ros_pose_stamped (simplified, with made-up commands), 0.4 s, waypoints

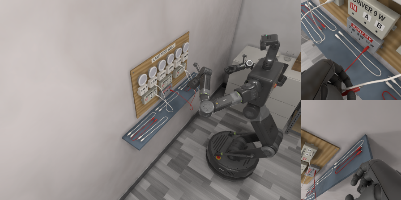R 315 -203 1008, 7 100 -6, 94 -8 -33, 9, tips 17 30 106, 18 64 107, 6 44 74, -10 41 66, -22 39 60. L 450 234 1072, 32 -54 -78, -39 -82 41, 0, tips 18 -36 106, 19 -56 108, 6 -45 63, -10 -43 55, -22 -42 50. Base. Camera -178 1452 2149, 49 -54 -68, -77 -64 -5
right_pose: {position: {x: 0.3151, y: -0.2025, z: 1.0079}, orientation: {x: -0.606, y: -0.401, z: -0.418, w: 0.546}}
right_gripper: {position: 0.0090}
right_thumb: {thumb_x: 0.0173, thumb_y: 0.0299, thumb_z: 0.1058}
right_index: {index_x: 0.0180, index_y: 0.0645, index_z: 0.1075}
right_middle: {middle_x: 0.0065, middle_y: 0.0435, middle_z: 0.0744}
right_ring: {ring_x: -0.0100, ring_y: 0.0405, ring_z: 0.0660}
right_little: {little_x: -0.0217, little_y: 0.0391, little_z: 0.0600}
left_pose: {position: {x: 0.4498, y: 0.2343, z: 1.0724}, orientation: {x: 0.930, y: -0.153, z: 0.214, w: 0.256}}
left_gripper: {position: 0.0000}
left_thumb: {thumb_x: 0.0175, thumb_y: -0.0363, thumb_z: 0.1065}
left_index: {index_x: 0.0187, index_y: -0.0557, index_z: 0.1085}
left_middle: {middle_x: 0.0063, middle_y: -0.0448, middle_z: 0.0629}
left_ring: {ring_x: -0.0104, ring_y: -0.0432, ring_z: 0.0555}
left_little: {little_x: -0.0221, little_y: -0.0423, little_z: 0.0505}
base: {forward: 0.0000, left: 0.0000, turn_left: 0.000}

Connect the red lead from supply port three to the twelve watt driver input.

right_pose: {position: {x: 0.3161, y: -0.2028, z: 1.0073}, orientation: {x: -0.607, y: -0.400, z: -0.418, w: 0.545}}
right_gripper: {position: 0.0098}
right_thumb: {thumb_x: 0.0173, thumb_y: 0.0300, thumb_z: 0.1058}
right_index: {index_x: 0.0174, index_y: 0.0648, index_z: 0.1073}
right_middle: {middle_x: 0.0057, middle_y: 0.0433, middle_z: 0.0742}
right_ring: {ring_x: -0.0100, ring_y: 0.0406, ring_z: 0.0653}
right_little: {little_x: -0.0215, little_y: 0.0391, little_z: 0.0600}
left_pose: {position: {x: 0.5072, y: 0.2018, z: 1.1047}, orientation: {x: 0.892, y: 0.039, z: 0.198, w: 0.405}}
left_thumb: {thumb_x: 0.0204, thumb_y: -0.0570, thumb_z: 0.0934}
left_index: {index_x: 0.0229, index_y: -0.0357, index_z: 0.0943}
left_middle: {middle_x: 0.0063, middle_y: -0.0446, middle_z: 0.0625}
left_ring: {ring_x: -0.0107, ring_y: -0.0435, ring_z: 0.0553}
left_little: {little_x: -0.0217, little_y: -0.0422, little_z: 0.0504}
base: {forward: 0.0000, left: -0.0004, turn_left: 0.000}
